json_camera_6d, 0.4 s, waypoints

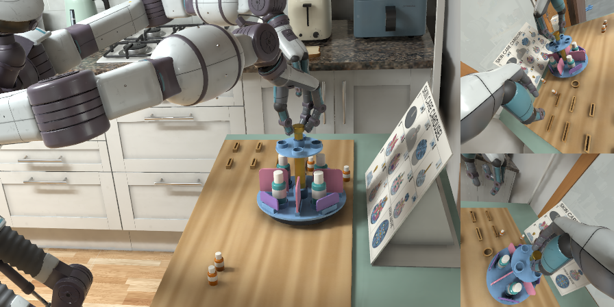R 159 -68 1500, 8 90 43, 89 -26 38, 24, tips 21 35 154, 33 78 155, 9 79 155. L 172 -184 1777, 9 90 42, -57 -30 76, 19, tips 22 -30 153, 23 -86 155, 9 -54 93. Base. Camera 821, -8 -90 -42
{"right": {"position": [0.159, -0.068, 1.500], "rotation": [-0.451, -0.356, 0.818, 0.889, -0.257, 0.378], "gripper": 0.024, "thumb": [0.021, 0.035, 0.154], "index": [0.033, 0.078, 0.155], "middle": [0.009, 0.079, 0.155]}, "left": {"position": [0.172, -0.184, 1.777], "rotation": [-0.814, 0.309, -0.492, -0.574, -0.301, 0.761], "gripper": 0.019, "thumb": [0.022, -0.030, 0.153], "index": [0.023, -0.086, 0.155], "middle": [0.009, -0.054, 0.093]}, "base": [0.000, 0.000, 0.000]}

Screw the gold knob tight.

{"right": {"position": [0.160, -0.068, 1.499], "rotation": [-0.116, -0.412, 0.904, 0.991, -0.115, 0.075], "gripper": 0.004, "thumb": [0.025, 0.068, 0.141], "index": [0.031, 0.062, 0.149], "middle": [0.008, 0.064, 0.148]}, "left": {"position": [0.172, -0.183, 1.777], "rotation": [-0.813, 0.315, -0.490, -0.574, -0.297, 0.763], "gripper": 0.020, "thumb": [0.021, -0.030, 0.153], "index": [0.022, -0.086, 0.155], "middle": [0.009, -0.054, 0.093]}, "base": [0.000, 0.000, 0.000]}
